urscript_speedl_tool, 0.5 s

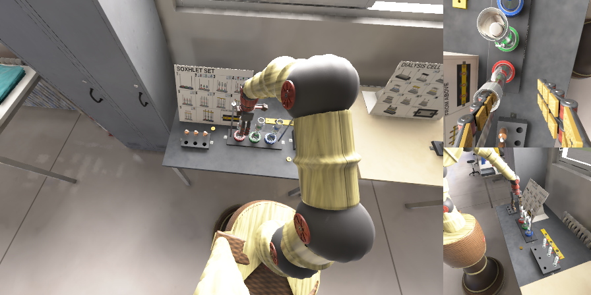R 118 796 487, 0 100 0, 6 0 -100, 70. Base. Camera 1736, 0 91 41, 100 0 0

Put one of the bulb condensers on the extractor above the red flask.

speedl(in_tool([0.006, -0.020, -0.090, 0.00, -0.02, 0.00]), a=5)
rq_move(97)
set_base([0.000, 0.000, 0.000])
